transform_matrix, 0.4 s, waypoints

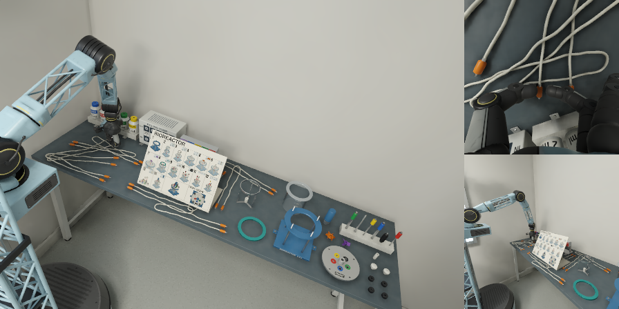R 759 71 825, 2 6 -100, 50 86 7, 14, tips 0 -19 158, 30 123 159, 0 18 160, -30 122 160. Base. Camera -469 -833 2015, 77 12 -62, 28 -94 17
matrix: -0.866 0.500 0.023 0.759 0.500 0.864 0.062 0.071 0.011 0.066 -0.998 0.825; gripper: 0.014; thumb: 0.000 -0.019 0.158; index: 0.030 0.123 0.159; middle: 0.000 0.018 0.160; ring: -0.030 0.122 0.160
base: 0.000 0.000 0.000

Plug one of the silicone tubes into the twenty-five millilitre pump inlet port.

matrix: -0.868 0.496 0.030 0.758 0.497 0.865 0.070 0.072 0.009 0.076 -0.997 0.809; gripper: 0.004; thumb: 0.000 -0.014 0.158; index: 0.030 0.125 0.156; middle: 0.000 0.013 0.160; ring: -0.030 0.125 0.156
